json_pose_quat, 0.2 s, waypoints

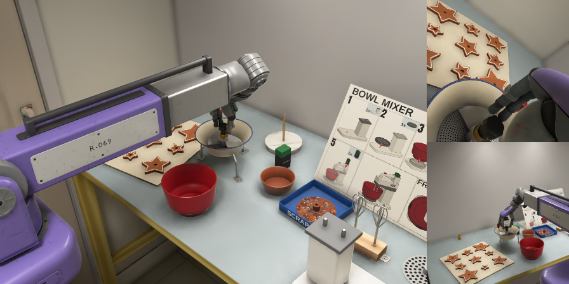R 676 40 988, 0 0 -100, 18 98 0, 32, tips 15 24 122, 24 71 123, 6 71 123, -9 31 79, -18 32 70. Base. Camera -107 -759 1683, 57 61 -56, 71 -71 -5
{"arm": {"position": [0.676, 0.040, 0.988], "rotation": [0.002, 0.092, 0.996, 0.001], "gripper": 0.032, "thumb": [0.015, 0.024, 0.122], "index": [0.024, 0.071, 0.123], "middle": [0.006, 0.071, 0.123], "ring": [-0.009, 0.031, 0.079], "little": [-0.018, 0.032, 0.070]}, "base": [0.000, 0.000, 0.000]}

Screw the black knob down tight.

{"arm": {"rotation": [0.001, 0.093, 0.996, 0.001], "gripper": 0.022, "thumb": [0.015, 0.029, 0.122], "index": [0.024, 0.064, 0.123], "middle": [0.006, 0.066, 0.123], "ring": [-0.009, 0.032, 0.078], "little": [-0.018, 0.033, 0.070]}}
